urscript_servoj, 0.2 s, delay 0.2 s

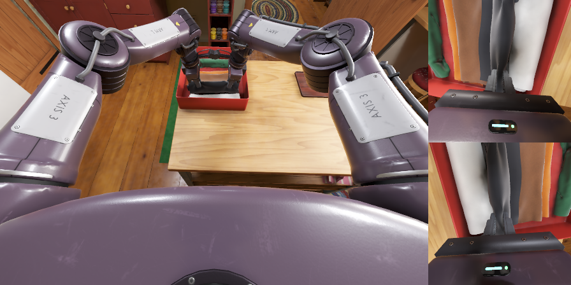R joints 95 1 -128 39 -54 31 50, 689 -66 86, 17 14 -98, 99 -1 17, 15. L joints 94 0 -126 37 -55 30 47, 691 79 87, 17 -15 -97, -98 0 -18, 13. Torso joints 711. Base. Head 0 63. Camera 111 11 603, 46 -1 -89, 0 -100 1
servoj([1.6607, 0.0112, -2.2296, 0.6736, -0.9345, 0.5373, 0.8729]) # right
rq_move(220) # right
servoj([1.6484, 0.0007, -2.2053, 0.6381, -0.9659, 0.5260, 0.8281]) # left
rq_move(226) # left
set_torso([0.711])
set_base([0.000, 0.000, 0.0000])
set_head([-0.0006, 1.0995])

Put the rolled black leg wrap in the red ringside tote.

servoj([1.6401, 0.0196, -2.2221, 0.6857, -0.9220, 0.5123, 0.8762]) # right
rq_move(228) # right
servoj([1.6262, 0.0073, -2.1975, 0.6479, -0.9524, 0.5008, 0.8313]) # left
rq_move(232) # left
set_base([0.000, 0.000, 0.0004])
set_head([0.0004, 1.0993])
